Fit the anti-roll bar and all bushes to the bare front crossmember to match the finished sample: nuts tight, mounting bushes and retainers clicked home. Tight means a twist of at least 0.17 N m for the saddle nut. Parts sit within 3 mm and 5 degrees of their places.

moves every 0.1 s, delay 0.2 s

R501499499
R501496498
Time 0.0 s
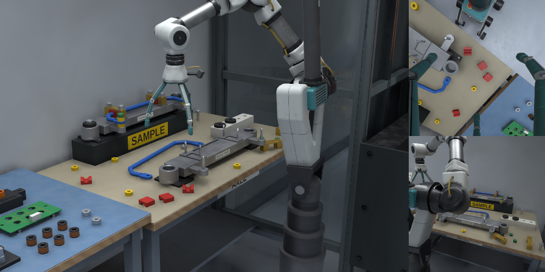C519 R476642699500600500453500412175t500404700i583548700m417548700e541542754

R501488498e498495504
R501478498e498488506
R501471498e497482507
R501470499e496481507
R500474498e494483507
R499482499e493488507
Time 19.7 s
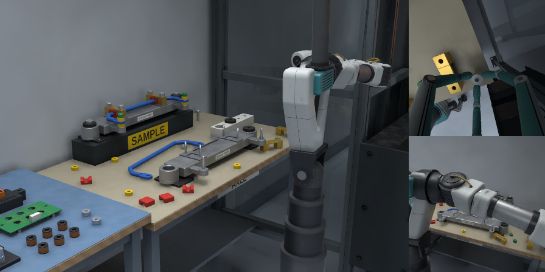C519 R602693874500600500600500505023t500483700i516509700m485509700e668623813

Rt500527488i465480482m534480482
Rm534481483
Rt500524490
Rm535481483
Rt500522492
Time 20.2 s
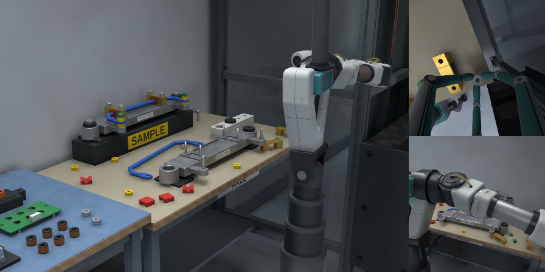C519 R602693874500600500600500505018t500487698i514509699m485508699e668623813

hold
hold
R499492498
R498484498
R493473495
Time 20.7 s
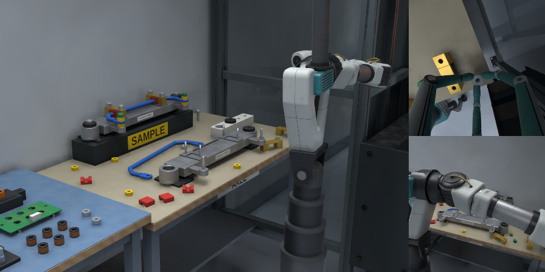C519 R602693874500600500600500505018t500487698i514509699m486508699e668623813

R487465491
R478455487e490493511
R472451483e487492514
R464454479i465481482m535482482e483491517
R458464475e479488520
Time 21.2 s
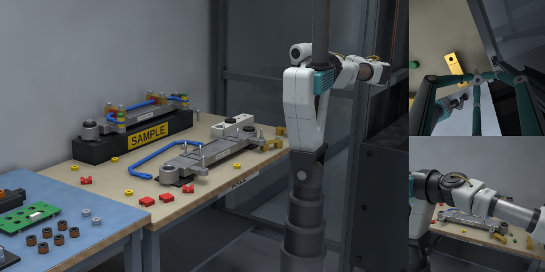C519 R599683872500600500600500505018t500487698i514509699m486508699e667621815

R451477472e477487521
R445488469
R442495467
R440498466
R440499465
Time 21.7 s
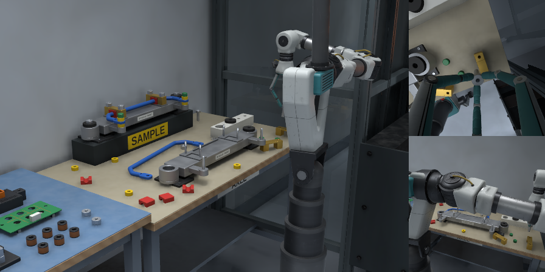C519 R581670862500600501600500505018t500487698i514509699m486509699e659616822

R440500465
R442503466
R447506469
R458506475
R472506483t500521492i465482482m536482482
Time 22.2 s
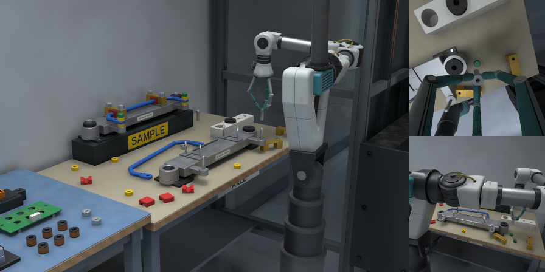C519 R556670848501600500600499505018t500487698i514509699m486509699e643606832

R485503490
hold
hold
hold
hold
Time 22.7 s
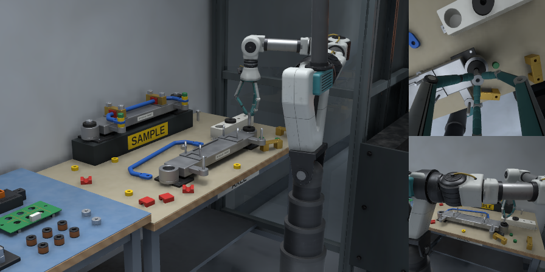C519 R544673841500600500600500505018t500487698i514509699m486509699e633602836

R500500499500501499500
R499502499501501497500
R498504498501500495500
R497505498501500495500
R498506498501500496500
R499508498i464482482m537483482
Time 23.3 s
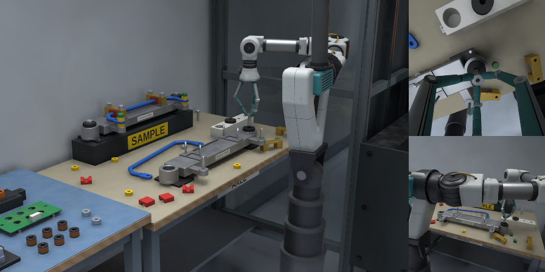C519 R544674841503600501600497504018t500487698i514509699m486509699e631601837

R500512498
R500516499
R501520499e500501501
R501523499
R501520498
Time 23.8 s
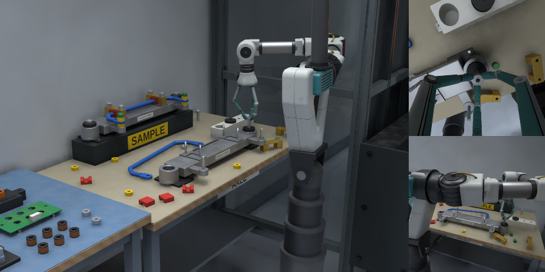C519 R543678841506600501600494504018t500487698i514509699m486509699e628601838

R500515498t500515495i472487488m528487488
R500507499t500505499i490495497m510495497
Rt500499500i501500500m499500500
Rt500499500i501501500m499501500
Rt500499500i501501500m499501500
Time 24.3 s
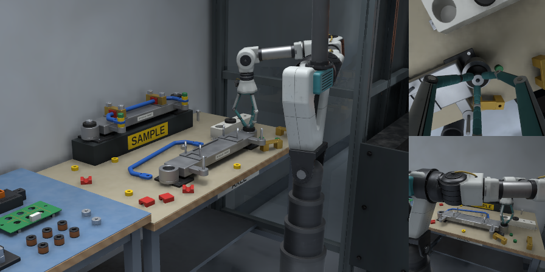C519 R543686841506600501600494504019t500486698i515509699m486509699e627601838

Rt500498500i501501500m499501500
Rt500495500i504502500m496502500
Rt500494501
Rt500495501
Rt500497501i501500500
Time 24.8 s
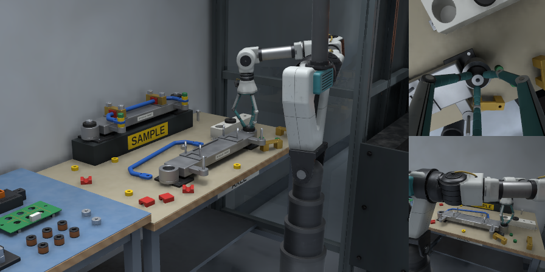C519 R543686841506600501600494504029t500481698i519512700m482511700e627601838

Rt500498500
Rt500498500
Rt500498500
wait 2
R500492498
R500485498
R500478499
R499476501t500497500i503501500m497501500
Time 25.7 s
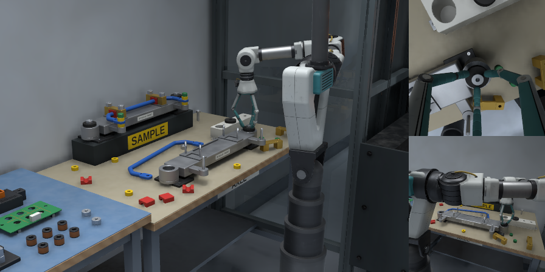C519 R543685841506600501600494504035t500476699i521512700m480512700e627601838

R497481508t500492500i508504500m492504500
R492488517500500501500t500487500i512507500m488507500
R485494531t500487500i512507500m488507500
R480497543500500502500
R476499553500500503500
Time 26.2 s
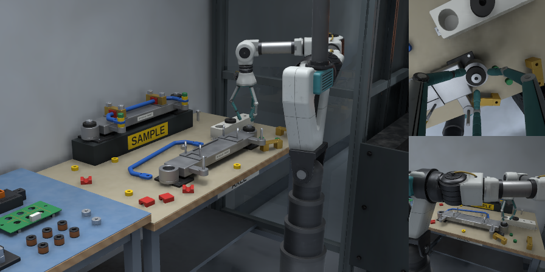C519 R542678845505600501600495504056t500465699i530517700m470517700e627600838

R474499557500500503500
R474498557500500503500
R475499553500500503500
R479503544
R485508534501500503500
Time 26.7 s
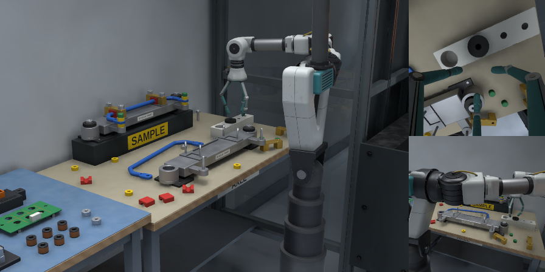C519 R531678867503600500600497504068t500460699i535520700m465520700e616599840

R491512521
R495514510
R498510503e494496501
hold
hold
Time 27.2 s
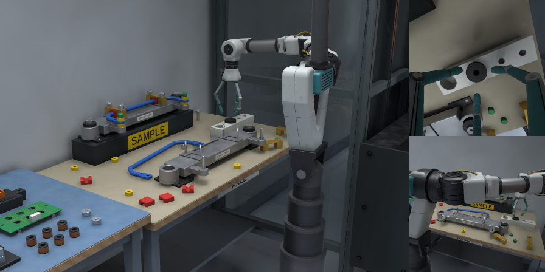C519 R525683879500600499600500504068t500460699i535520700m465520700e606599841

R501498498
R501499498
hold
hold
R500502498
R500507498
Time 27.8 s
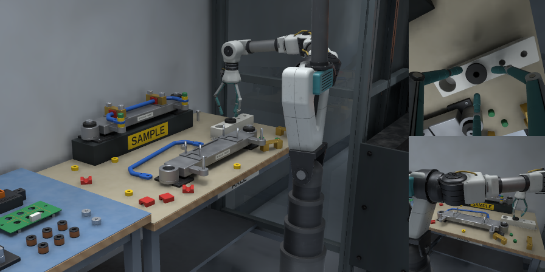C519 R525684879499600500600501504068t500460699i535520700m465520700e606598841

R500513498
R500516498
R500516498
R501512498
R501508498
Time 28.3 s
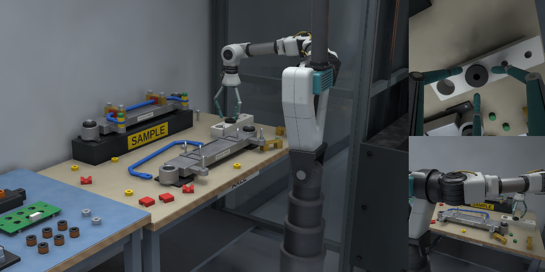C519 R524688879500600500600500504068t500460699i535520700m465520700e605599841

hold
hold
Rt500503500i497499500m503498500
Rt500508500i492496500m507495500
Rt500512500i490494500m510494500
Rt500505499i493496498m507496498
